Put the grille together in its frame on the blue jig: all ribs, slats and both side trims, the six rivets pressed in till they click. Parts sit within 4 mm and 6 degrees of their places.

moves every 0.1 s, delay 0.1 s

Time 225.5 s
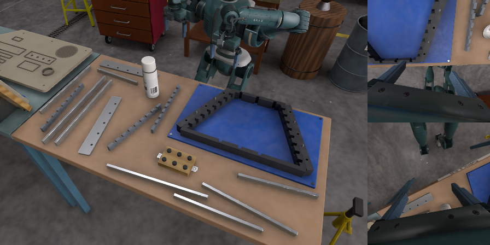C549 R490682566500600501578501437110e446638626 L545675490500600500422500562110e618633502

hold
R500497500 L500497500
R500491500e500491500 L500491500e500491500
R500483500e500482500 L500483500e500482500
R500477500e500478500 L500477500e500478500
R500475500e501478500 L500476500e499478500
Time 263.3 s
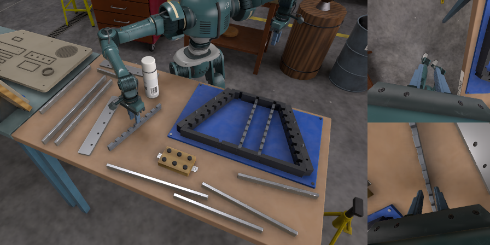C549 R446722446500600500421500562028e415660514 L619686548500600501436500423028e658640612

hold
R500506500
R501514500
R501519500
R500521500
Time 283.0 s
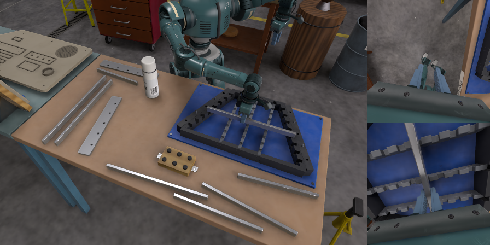C549 R568720445499600500460500408011e502661478 L619686548500600501436500423028e658640612

R498502500500500500500
R500503500
R501505500
R501507500
R500511500
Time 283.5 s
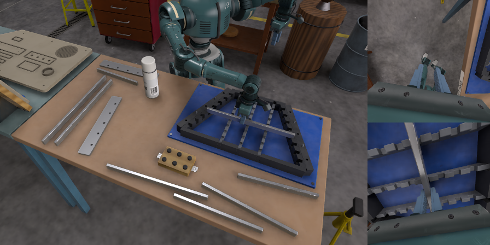C549 R568723445499600500460500408011e502662478 L619686548500600501436500423028e658640612

R500512500
R500507500
R500502500
hold
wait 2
R500500500500500500512
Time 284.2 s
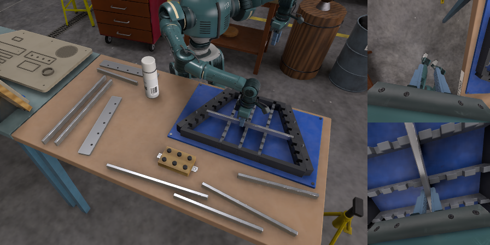C549 R568726445499600500460500408011e502664478 L619686548500600501436500423028e658640612

hold
hold
hold
hold
hold
R500490500
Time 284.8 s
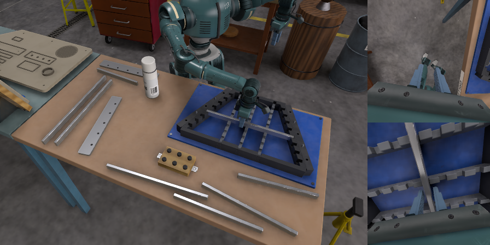C549 R568726445499600500460500408023e502664478 L619686548500600501436500423028e658640612

R499478500
R491468501500502500500
R480466504500505500504
R466474506500508500500
R455486509500510500500
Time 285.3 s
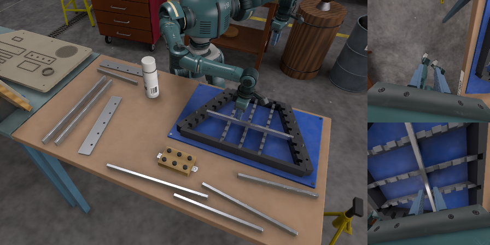C549 R560711446499600500454499411027e491657476 L619686548500600501436500423028e658640612

R449495510501512500500
R448499510501513500500
R448500510500513500500
R448500509500512500500
R448501509501512500500
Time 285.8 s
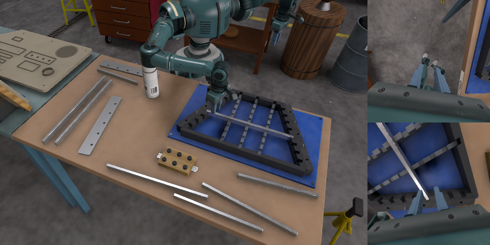C549 R531710452500600500435500424027e461656479 L619686548500600501436500423028e658640612

R449501510501513500500
R449501510500513500500
R448500510500512501500
R448500510501512501500
R449500510501512500500
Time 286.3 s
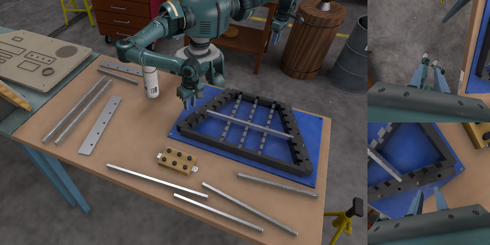C549 R502710457500600500418500442027e435658491 L619686548500600501436500423028e658640612

R449500510500512500500
R448500510500512500500
R448500510500512500500
R448500510500512501500
R448501510501512501500
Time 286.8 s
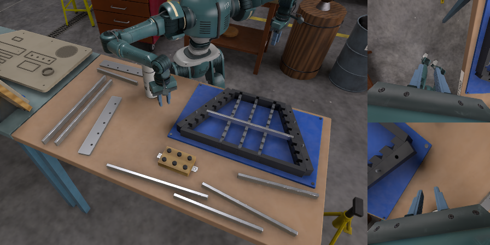C549 R474710462500600500407500463027e417659511 L619686548500600501436500423028e658640612

R448501510501512500500
R449500510500512500500e482505538 Le500500499
R449500510500512501500
R449500510500512501500
R448500510500513500500
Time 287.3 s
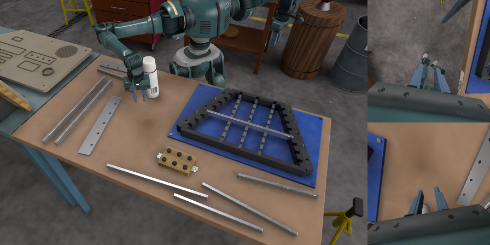C549 R445710468500600500401500486027e407661532 L619686548500600501436500423028e658640612

R449500510500513500500
R448500510500512500500e495503528
R448500510500512501500e497505523
R448500510500513501500e498504520
R449500510500512500500e499502516
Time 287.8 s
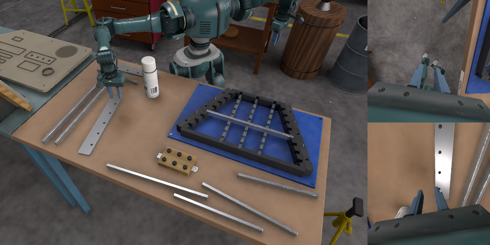C549 R416710473500600500401500510027e405663547 L619686548500600501436500423028e658640612

R449501510500512500500
R449503511500512501500
R450506510500512501500
R457515509500510500500e500503503
R466524507500508500500e500505500
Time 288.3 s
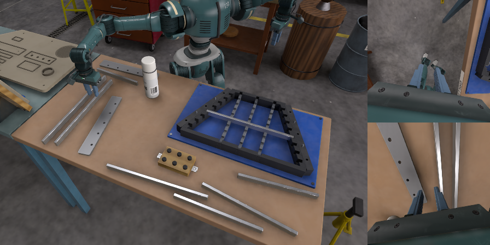C549 R389714478501600500405501532027e404663552 L619686548500600501436500423028e658640612

R479525504500505501500e500504499
R491521501500502501500e500503498
R498512500
hold
R501501500
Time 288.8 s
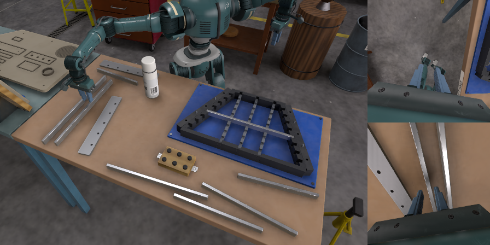C549 R383723479501600500407501536027e404665551 L619686548500600501436500423028e658640612

hold
hold
hold
R500506500
R500513500
R500518499
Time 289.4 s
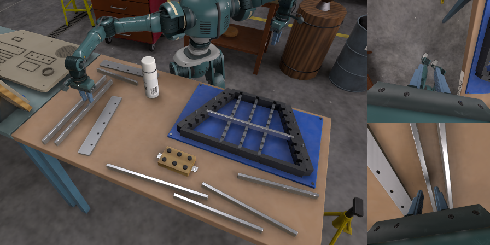C549 R384725479501600500407500536027e404665551 L619686548500600501436500423028e658640612

R500521499
R499518500
R499514500
R500508500e501505501
hold
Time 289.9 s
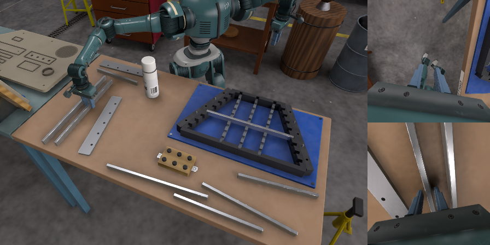C549 R383734479501600500407500536027e405666550 L619686548500600501436500423028e658640612

hold
R500500500500500500472
hold
hold
hold
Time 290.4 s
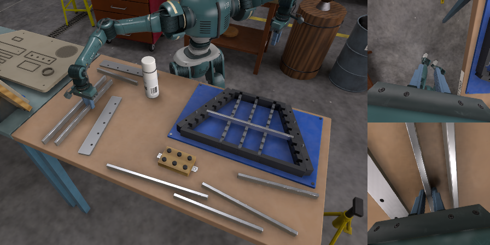C549 R384734479501600500407501536012e405667550 L619686548500600501436500423028e658640612

hold
hold
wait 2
R500489500
R501476500
R503465499
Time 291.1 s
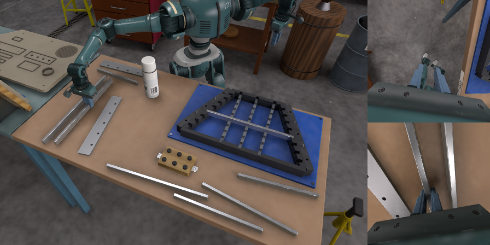C549 R384729479501600500407501536011e405665551 L619686548500600501436500423028e658640612

R507457496500498500500e500495501
R518459490500495500500
R530466483500492500500
R539479478500490500500
R544490475500488500500e502500479
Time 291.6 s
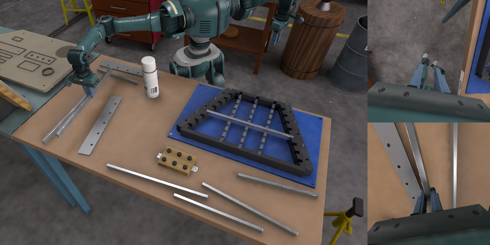C549 R396710472500600500403500525011e405662547 L619686548500600501436500423028e658640612

R546497474500488500500
R546500474500488499500
R547500474500487499500
R547500474500487500500e507499469
R546500475500488500500
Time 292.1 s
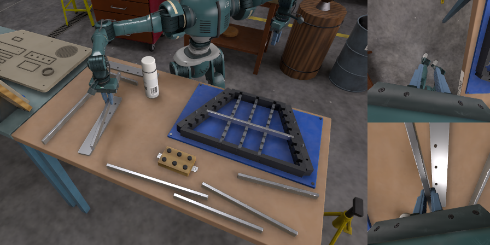C549 R422710458500600500400500501011e407661532 L619686548500600501436500423028e658640612

R547499475500488500500
R548499476499488500500
R548500477499488500500
R548500478500487499500
R548500480500487499500
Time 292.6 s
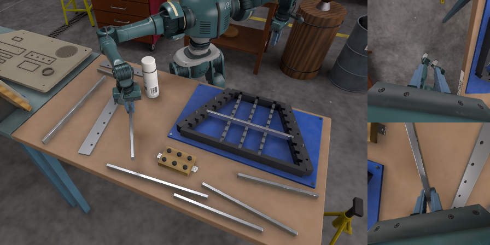C549 R448710445500600500403500477011e416659513 L619686548500600501436500423028e658640612

R549499482499488500500
R550499483499488500500
R551500484500488500500
R551500485500487500500e530495471
R551500487500487500500e530494474
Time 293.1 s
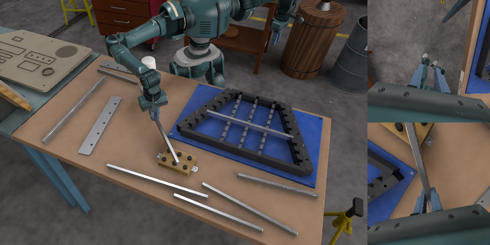C549 R476710436500600501411500455011e430658496 L619686548500600501436500423028e658640611

R551499489499488499500
R552499490499488499500
R552499491500488500500
R553500493500488500500
R552500494500487500500
